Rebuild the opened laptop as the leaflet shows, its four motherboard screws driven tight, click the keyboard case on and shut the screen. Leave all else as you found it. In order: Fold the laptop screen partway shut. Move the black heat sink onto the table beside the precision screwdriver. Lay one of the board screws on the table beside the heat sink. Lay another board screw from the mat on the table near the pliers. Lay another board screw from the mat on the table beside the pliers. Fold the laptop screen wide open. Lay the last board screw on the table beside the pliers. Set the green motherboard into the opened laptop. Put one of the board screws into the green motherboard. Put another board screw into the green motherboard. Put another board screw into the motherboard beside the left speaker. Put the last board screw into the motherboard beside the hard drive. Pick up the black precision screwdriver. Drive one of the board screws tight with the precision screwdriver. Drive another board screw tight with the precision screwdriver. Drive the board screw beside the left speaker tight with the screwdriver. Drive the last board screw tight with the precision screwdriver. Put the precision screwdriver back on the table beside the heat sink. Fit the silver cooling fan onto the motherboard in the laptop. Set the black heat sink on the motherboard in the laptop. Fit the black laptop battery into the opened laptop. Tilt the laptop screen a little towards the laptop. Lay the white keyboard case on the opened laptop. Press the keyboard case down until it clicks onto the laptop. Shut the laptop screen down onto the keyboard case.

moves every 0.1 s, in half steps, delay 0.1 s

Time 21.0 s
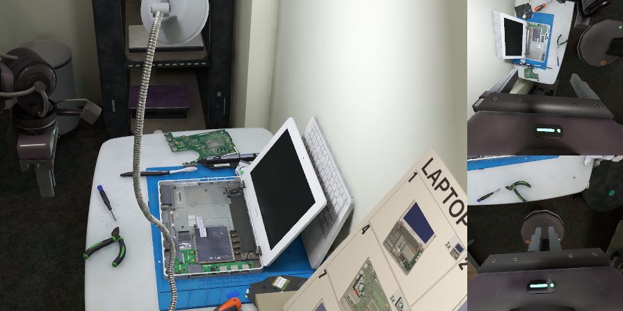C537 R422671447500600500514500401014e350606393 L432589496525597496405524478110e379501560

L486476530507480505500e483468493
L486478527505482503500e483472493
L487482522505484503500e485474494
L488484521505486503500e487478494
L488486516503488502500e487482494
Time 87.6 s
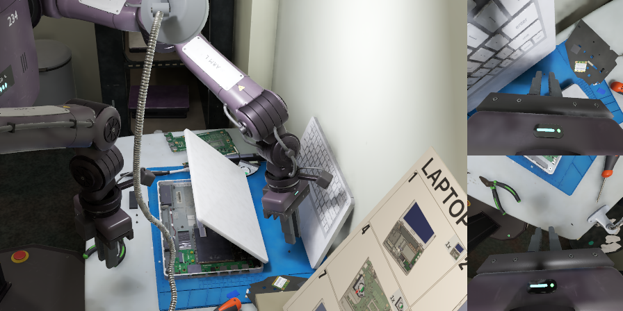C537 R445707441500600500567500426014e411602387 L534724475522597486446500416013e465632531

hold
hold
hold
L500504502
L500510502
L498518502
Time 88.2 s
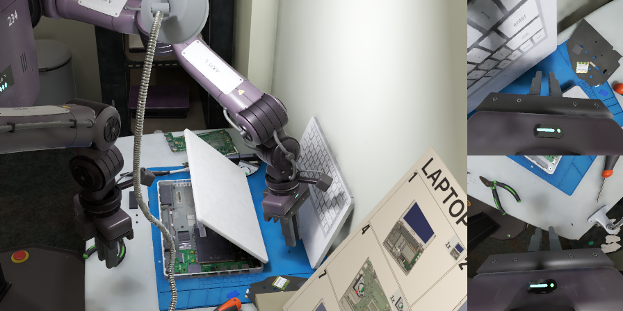C537 R445707441500600500567500426014e411602387 L534726475522597486446500416013e464634529

L498522500
L498524502
L498522502
L498520502
L498516502
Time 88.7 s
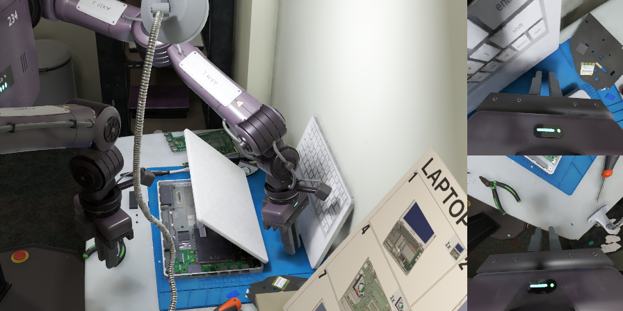C537 R445707441500600500567500426014e411602387 L534731474522597486446500416013e462638527

L498510502
L498506502
L498504502
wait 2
L498502502
L498498502500498500497
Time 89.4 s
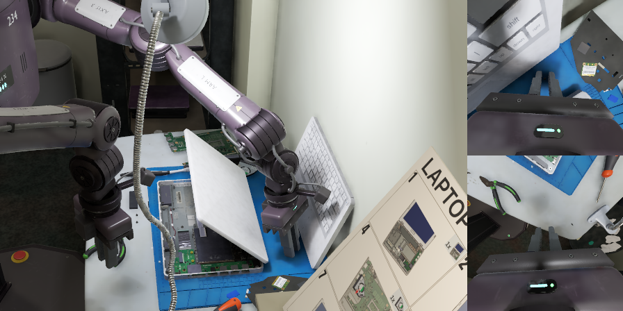C537 R445707441500600500567500426014e411602387 L534733474522597486446500416013e461640526

hold
hold
hold
L498500502498500500497
hold
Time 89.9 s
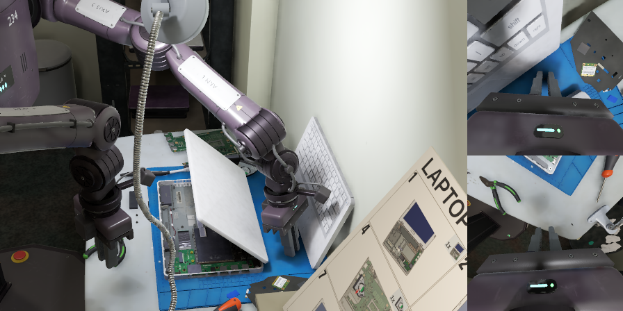C537 R445707441500600500567500426014e411602387 L534732474522597486447500415005e462639526

L500500502500500500497
hold
hold
hold
hold
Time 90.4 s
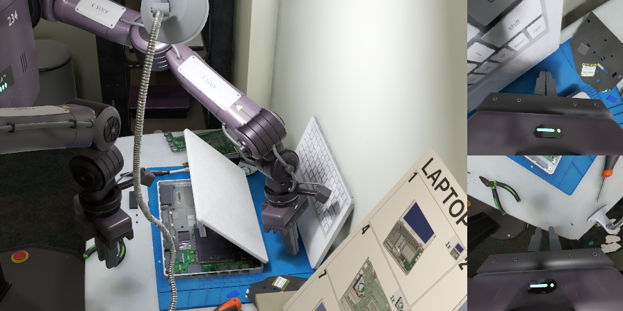C537 R445707441500600500567500426014e411602387 L534732474522597486447500415001e462639526

L498496504
L498490504
L498480502
L496472502
L494456502500502500500e514456522
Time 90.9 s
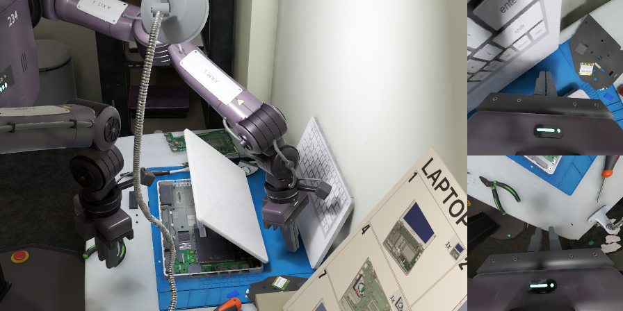C537 R445707441500600500567500426014e411602387 L534729474522597486447500415001e463637527

L490442504e515444528
L484428506500502500500
L478418508500504500500
L466416509500508500500
L450420511500512500500
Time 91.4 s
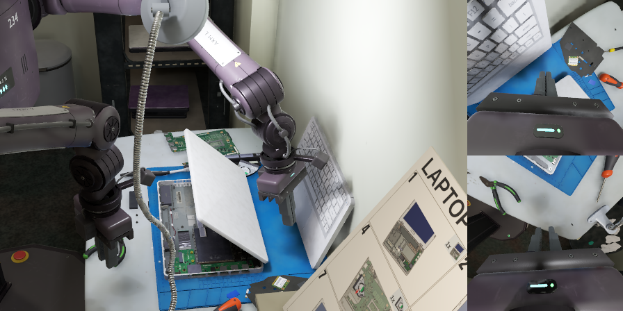C537 R445707441500600500567500426014e411603387 L530710475522597485444500417001e467623538

L436428513500514500500
L424436515500516502500
L414442518500518502500e495450558
L408448520500520500500e493456556
L404454520500520502500e489462554
